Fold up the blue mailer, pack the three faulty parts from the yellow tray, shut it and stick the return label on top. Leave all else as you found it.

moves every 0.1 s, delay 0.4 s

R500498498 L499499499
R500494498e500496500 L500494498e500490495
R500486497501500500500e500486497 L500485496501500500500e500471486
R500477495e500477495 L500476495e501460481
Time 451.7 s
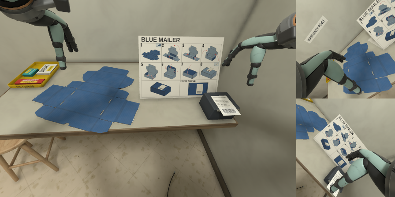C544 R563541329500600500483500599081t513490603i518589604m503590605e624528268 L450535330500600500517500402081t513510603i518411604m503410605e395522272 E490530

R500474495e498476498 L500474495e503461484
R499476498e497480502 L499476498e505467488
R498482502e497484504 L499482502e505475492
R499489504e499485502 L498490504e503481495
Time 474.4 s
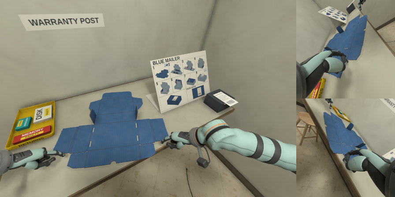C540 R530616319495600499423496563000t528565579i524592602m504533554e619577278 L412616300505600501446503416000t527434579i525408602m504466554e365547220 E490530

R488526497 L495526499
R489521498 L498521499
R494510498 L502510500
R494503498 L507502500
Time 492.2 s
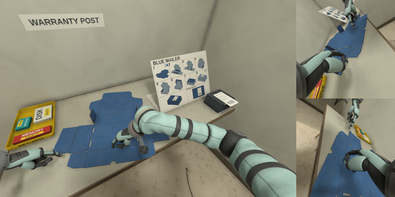C540 R480618320505600501402505519000t528565579i524593602m504533554e572587307 L409617300505600501445504416000t527434579i524408602m504466554e366546219 E490530

R502505500 L508502500
R502501500 L510499500
R501501500 L508498500
hold
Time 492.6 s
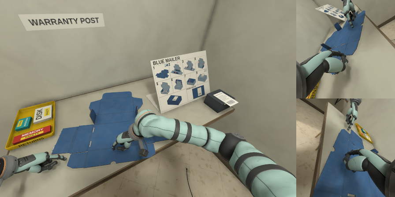C540 R480624320505600500402505519000t528565579i524593602m504533554e572591304 L411625300505600501445504416000t527434579i524408602m504466554e366554220 E490530

Ri500498500 L502493500
L502488500
R501500499 L503484500
L506482500
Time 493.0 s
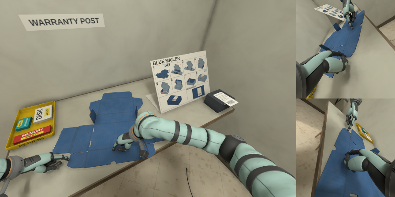C539 R480625321504600501402504519000t528565579i524593602m504533554e572591304 L414625301505600501445504416000t527434579i524408602m504466554e365556221 E490530

Ri499498501 L509482500
L510483501
Ri500498501 L510486500
Ri500497502 L507491500
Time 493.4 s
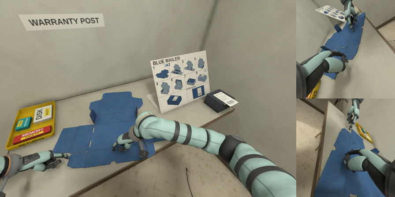C539 R480625321504600500402504519000t528565579i524593601m504533554e572591304 L415620301505600501445504416000t527434579i524408602m504466554e366552221 E490530

L497498499
R501499500 L486505497
R501491499 L480508496
R502482499 L481507496
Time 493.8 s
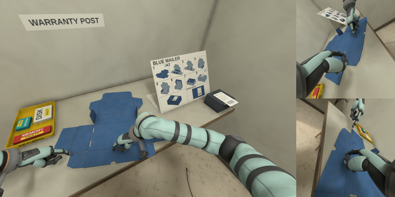C539 R480625321504600501402504519000t528565579i524593601m504533554e572591304 L418614301505600501445504416000t527434579i524408602m504466554e365551222 E490530

R508475499500502500500i500500499 L488501497
R516473498500504501500i500501499 L496495498
R527479498500507502500i500502499 L500494499
R536487498500510502500
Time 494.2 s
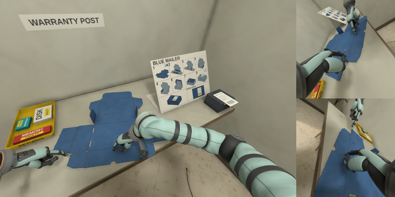C540 R480621320505600501402505519000t528565579i524591603m504533554e572589305 L411617300505600501445504416000t527434579i524408602m504466554e366548219 E490530

R541494498499512502500e538500485 L501498499
R544498497499513502500
R545499497500513502500
R545499497500513502500
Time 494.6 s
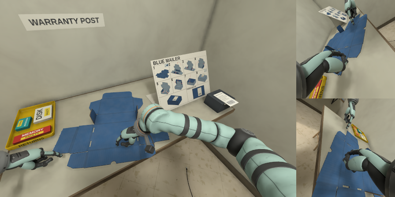C540 R489613320503600501404502528000t528565579i524592602m504533554e584584305 L410617300505600501445504417000t527434579i524408602m504466554e366546219 E490530

R544500497499513502500
R543502497499512502500
R537508497499511502500e530496468
R529512498499509501500
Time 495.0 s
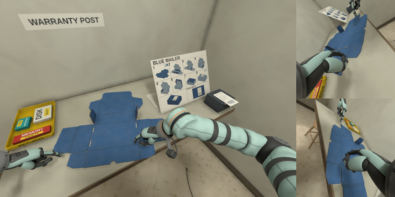C540 R510612319498600500412499548000t528565579i524592602m504533554e602582294 L409616300505600501445504417000t527434579i524408602m504466554e366546219 E490530

R516508499
R505502499501501500500
hold
R500499499
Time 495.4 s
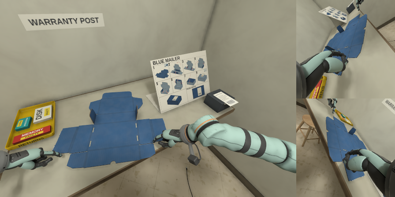C539 R526616318495600499422497562000t528565579i524592602m504533554e616580281 L409616300505600501445504416000t527434579i524408602m504466554e365546219 E490530

hold
hold
L511492503500503501500
L523486508500507501500
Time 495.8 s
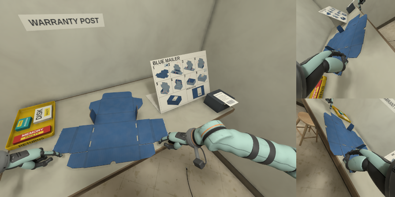C540 R527616318495600500422496563000t528565579i524592602m504533554e617580279 L409617300505600501445504416000t527434579i524408602m504466554e366546219 E490530

L531488511499510502500
L536493513499511502500
L539497514500512502500
R500499499 L540498514500513502500
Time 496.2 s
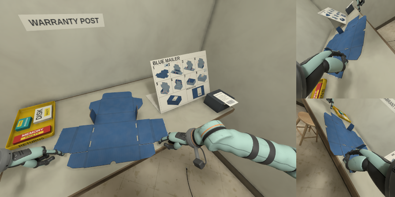C539 R527616318495600500422496563000t528565579i524592602m504533554e617580279 L414614302504600501441503419000t527434579i524408602m504466554e365549222 E490530

L541498514500513502500
L540498514500512502500
L539500513500512502500
L536503512500511502500
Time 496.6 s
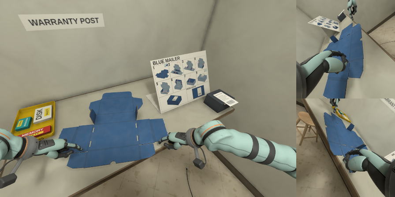C540 R527616318495600500422496563000t528565579i524592602m504533554e617580279 L431612308500600499427500432000t527434579i524408602m504466554e368562236 E490530

L529509510500509502500
L522514507501507501500
L512510503501504500500
hold
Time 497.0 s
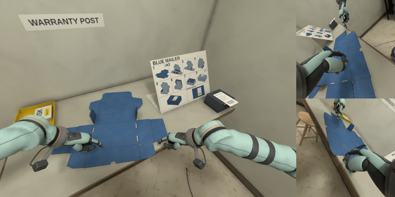C540 R527617318495600500422496563000t528565579i524592602m504533554e617580279 L448613314496600499416496446000t527434579i524408602m504466554e376570254 E490530

hold
hold
hold
hold
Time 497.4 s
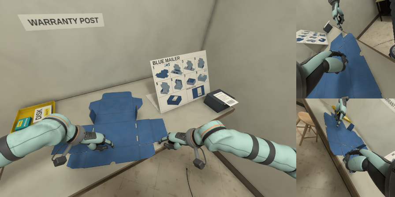C540 R527616318495600500422496563000t528565579i524592602m504533554e617580279 L454618316495600499412496452000t527434579i524408602m504466554e380574259 E490530

R499499499
L499499500
hold
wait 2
R498513498 L500507499
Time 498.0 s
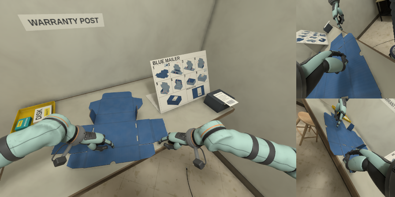C540 R527617318495600500422496563000t528565579i524592602m504533554e617580279 L453618316495600500412496452000t527434579i524408602m504466554e380574259 E490530

R496525498 L500515499
R496520499 L500514499
R496510499 L500510499
R493503498 L500505499
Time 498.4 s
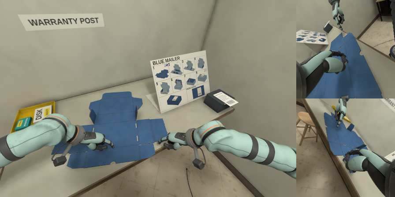C540 R526619318495600500422496563000t528565579i524592602m504533554e616582278 L453620317495600499412496452000t527434579i524408602m504466554e380575258 E490530

R491500497 L500501499
R494498498 L500501499
R497497499
R499494499
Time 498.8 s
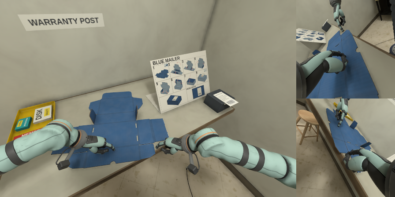C540 R524626317495600500422496563000t528565579i524592602m504533554e614587278 L453624317496600500412496452000t527434579i524408602m504466554e381578258 E490530

R500488499
R498484499
R495483499 Li499500500
R492483499
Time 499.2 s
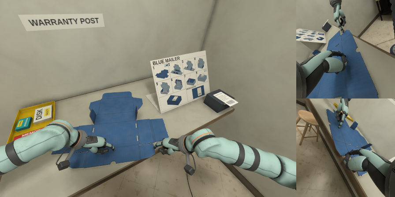C539 R522625317495600500422496563000t528565579i524592602m504533554e612588279 L453625317496600500412497452000t527434579i524408602m504466554e381578257 E490530

R491483498
R491486498
R493491498
R504498500
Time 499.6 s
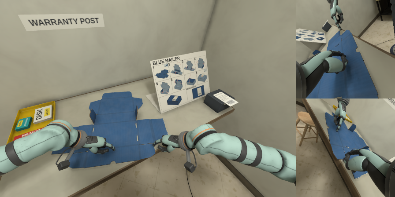C539 R520618317495600500422496563000t528565579i524592602m504533554e611585283 L453625317496600500412497452000t527434579i524408602m504466554e381578257 E490530

R516505502 L500499499
R521508502 L501491499i499501501
R520507502 L500482499
R513501501 L493475497500498501500
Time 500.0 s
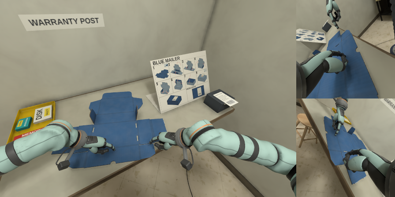C539 R519614317495600500422496563000t528565579i524592602m504533554e610584286 L453625317496600500412497452000t527434579i524407602m504466554e381578257 E490530

R506496500 L485473493500495500500i501500500
R502495499 L476479490500492498500
L468487487500490498500
L462494485500489498500
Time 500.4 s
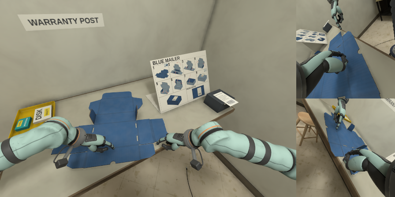C540 R526617318495600500422496563000t528565579i524592602m504533554e616581279 L452618316495600500413496451000t527434579i523408602m504466554e379574257 E490530

L459498484500488497500
R500499499 L459499483500487497500
L459500483500487498500
L459500484500487498500
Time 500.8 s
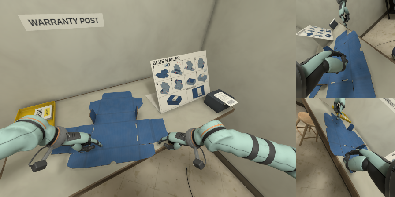C540 R527616318495600500422496563000t528565579i524592602m504533554e617580279 L439612311498600500421498439000t527434579i524408602m504466554e371566245 E490530

L461502485500487498500
L466508486500489499500
L474512489500492499500
L485507494500496499500
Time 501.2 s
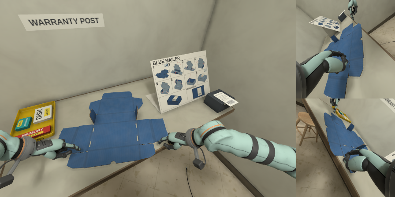C539 R527617318495600500422496563000t528565579i524592602m504533554e617580279 L418613304503600500437502423000t527434579i524408602m504466554e366554227 E490530

hold
L500499499
hold
hold
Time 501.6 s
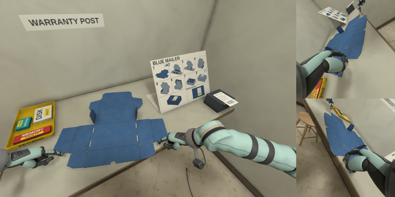C539 R527617318495600500422496563000t528565579i524592602m504533554e617580280 L409616300505600501445504417000t527434579i524408602m504466554e366547219 E490530

hold
L501498499
L502498499
hold
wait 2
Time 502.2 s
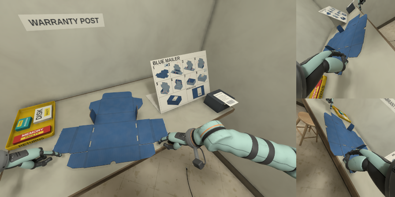C539 R527617318495600500422496563000t528565579i524592602m504533554e617580280 L409616300505600501445503417000t527434579i524408602m504466554e366546219 E490530

R498507501 L502507501
R497515503e493517498 L504516503500499500500
R497516502 L504516502
R498513500 L503513500
R499510498500500500500 L502509499
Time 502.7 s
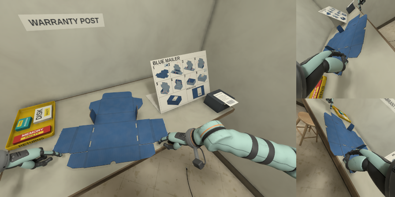C539 R526618319495600500422496563000t528565579i524592602m504533554e616581280 L409618300505600501445503417000t527434579i524408602m504466554e365548220 E490530

R499508498 L502507499
R500505499 L501505499
R500503500 L501503499
hold
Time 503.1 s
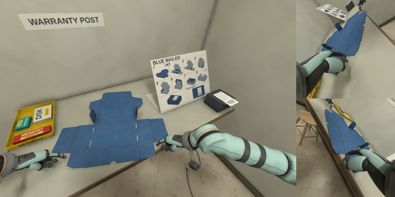C540 R525624319495600499422497563000t528565579i524592602m504533554e615587278 L411624301505600500446503416000t527434579i524408602m504466554e365554221 E490530

hold
L500500500
hold
R500500499 L501499499
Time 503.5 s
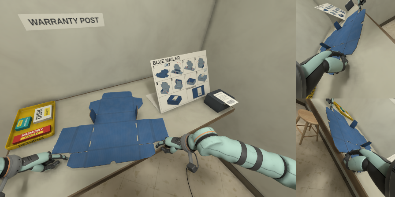C540 R525626319495600500422496563000t528565579i524592602m504533554e614588277 L411626301505600501446504416000t527434579i524407602m504466554e365556221 E490530

R496499498 L505499500i499500500
R492498498 L508498501
R493499499i501500500 L507498500
R496498499 L505498500i502498499
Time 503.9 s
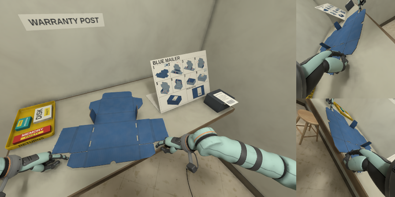C540 R525626319495600500422496563000t528565579i524592602m504533554e614588277 L411626301505600501446504416000t527434579i524408602m504466554e365556221 E490530

R498494498i503504499 L503494500i503497498
R499489498 L503489499i503496498
R497484498i504505498 L505484499i504495498
R495482498i505507497 L507482499i504492497
